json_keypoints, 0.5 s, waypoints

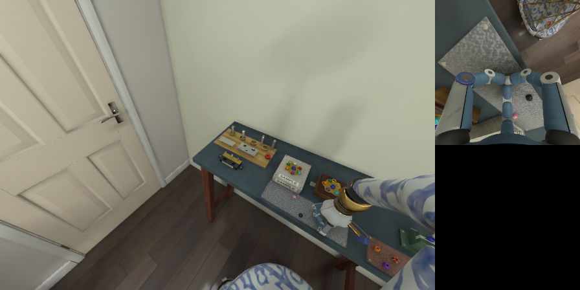R 429 19 14, 0 1 -100, -45 89 1, 9, tips 0 -12 132, 11 6 132, -11 6 132. Base. Camera 6 202 647, 58 44 -69, 61 -79 0
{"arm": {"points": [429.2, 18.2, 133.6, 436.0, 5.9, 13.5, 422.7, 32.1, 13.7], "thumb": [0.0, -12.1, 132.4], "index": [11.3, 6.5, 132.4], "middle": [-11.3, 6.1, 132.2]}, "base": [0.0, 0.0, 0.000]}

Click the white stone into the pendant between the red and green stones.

{"arm": {"points": [490.1, 15.8, 179.1, 494.5, 7.3, 59.1, 484.8, 24.8, 59.2], "thumb": [0.0, -6.6, 128.3], "index": [3.0, 1.4, 126.5], "middle": [-2.0, 1.2, 125.9]}, "base": [-0.1, 0.0, 0.000]}
